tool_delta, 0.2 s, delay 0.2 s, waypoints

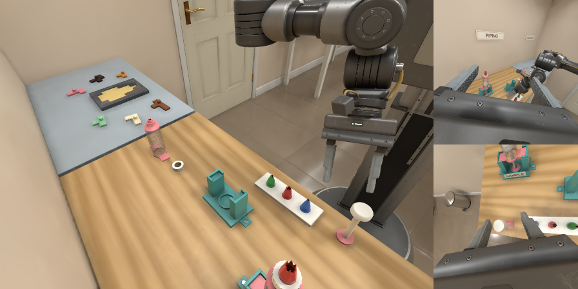R 231 357 281, -16 81 -57, -80 23 55, 62. L 453 78 178, -99 7 15, 16 9 98, 110. Base. Camera 536, -4 67 74, 100 6 0

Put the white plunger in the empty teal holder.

R482463543481477485500 L500497495 B500500500
